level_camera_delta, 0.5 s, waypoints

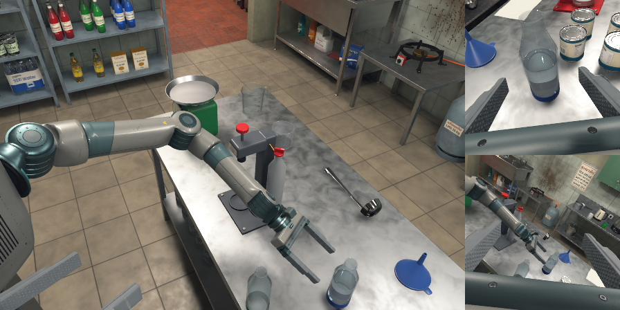R -187 469 269, 57 21 79, 81 -26 -52, 128. L 277 971 605, 72 52 -47, -55 0 -84, 111. Camera 1112, 0 66 75, 100 0 0

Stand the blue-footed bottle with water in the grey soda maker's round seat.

R501500499500500500500 L569547458500499499472
